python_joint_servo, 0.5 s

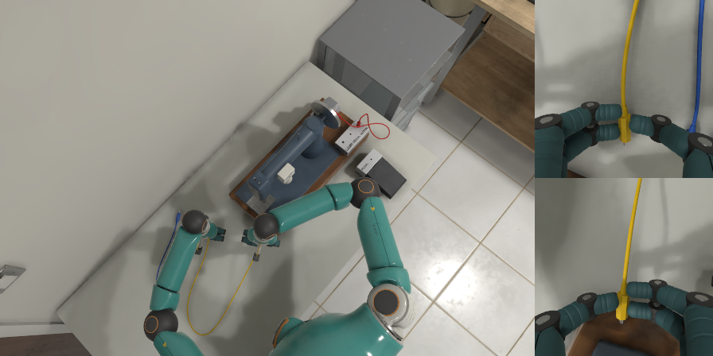R joints 86 49 -62 113 78 -87 37, 439 -59 866, 6 14 -99, 71 69 14, 6, tips 0 -13 129, 12 10 130, -12 10 131. L joints 86 33 -57 75 -110 93 100, 566 67 824, 2 -3 -100, 71 70 -1, 6, tips 0 13 129, 12 -10 129, -12 -10 130. Torso joints 434. Base. Camera 182 -14 2295, 28 -13 -95, -56 -83 -6
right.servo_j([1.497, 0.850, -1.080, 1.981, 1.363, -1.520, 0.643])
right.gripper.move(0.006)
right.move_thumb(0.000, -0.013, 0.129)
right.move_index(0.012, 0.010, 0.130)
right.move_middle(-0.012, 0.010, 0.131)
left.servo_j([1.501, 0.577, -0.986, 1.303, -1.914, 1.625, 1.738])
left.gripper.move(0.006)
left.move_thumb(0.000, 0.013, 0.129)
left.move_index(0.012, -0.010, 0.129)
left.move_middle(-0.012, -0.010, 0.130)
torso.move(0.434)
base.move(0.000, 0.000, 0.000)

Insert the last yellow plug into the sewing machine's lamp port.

right.servo_j([1.336, 1.075, -0.937, 2.122, 1.396, -1.257, 0.564])
right.gripper.move(0.000)
right.move_thumb(0.000, -0.005, 0.124)
right.move_index(0.012, 0.004, 0.127)
right.move_middle(-0.012, 0.003, 0.127)
left.servo_j([1.460, 0.593, -0.897, 1.376, -1.880, 1.587, 1.774])
left.gripper.move(0.000)
left.move_thumb(0.000, 0.005, 0.125)
left.move_index(0.012, -0.003, 0.126)
left.move_middle(-0.012, -0.004, 0.127)
